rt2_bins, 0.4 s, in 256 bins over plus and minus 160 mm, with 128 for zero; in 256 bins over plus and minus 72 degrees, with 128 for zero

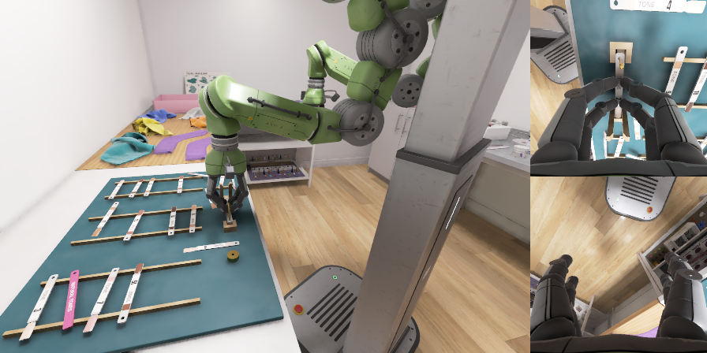R 332 -71 136, 0 0 -100, -28 96 0, 126, tips 18 -74 147, 18 74 147, -18 74 147, -18 -74 147. L 199 397 44, 0 0 -100, 46 89 0, 1, tips 18 9 146, 18 -8 146, -18 -8 146, -18 9 146. Base. Camera -244 660 370, 68 -59 -44, -65 -76 2

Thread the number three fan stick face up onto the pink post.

0 128 128 128 128 128 128 0 128 128 128 128 128 128 128 128 128 128 128 128 126 144 152 128 128 134 235 128 128 128 128 128 128 128 127 128 128 128 128 128 128 128
